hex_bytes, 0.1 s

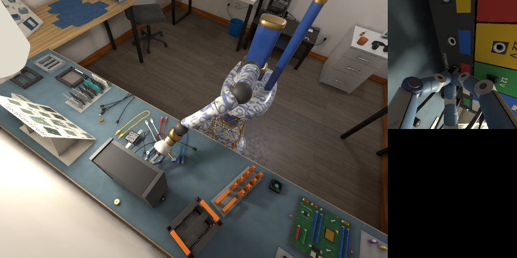R -173 880 322, -64 49 -59, -64 -76 6, 0, tips 0 -10 146, 4 2 147, -9 1 144. Base. Camera 953, 6 85 52, 100 -7 0

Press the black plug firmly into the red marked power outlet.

8037FD7FB800800800FFF800800800800800800800800800800800800
